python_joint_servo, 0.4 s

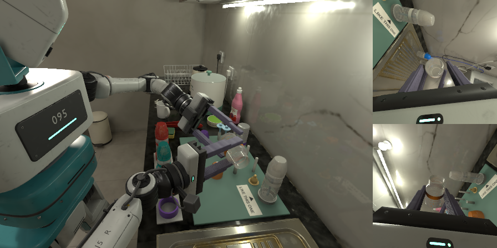R joints 74 35 -85 114 -12 -38 -2, 586 48 275, 77 64 -1, 0 0 -100, 54. L joints 69 56 -65 122 -136 37 154, 574 84 275, 75 -60 -28, 45 15 88, 75. Torso joints 385. Base. Camera 498 -359 589, -9 86 -51, 99 12 3
right.servo_j([1.285, 0.619, -1.485, 1.987, -0.213, -0.668, -0.039])
right.gripper.move(0.054)
left.servo_j([1.200, 0.985, -1.139, 2.129, -2.381, 0.642, 2.695])
left.gripper.move(0.075)
torso.move(0.385)
base.move(0.000, 0.000, 0.000)

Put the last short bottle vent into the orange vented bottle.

right.servo_j([1.284, 0.618, -1.485, 1.988, -0.213, -0.670, -0.039])
right.gripper.move(0.049)
left.servo_j([1.253, 1.138, -1.167, 2.146, -2.130, 0.571, 2.481])
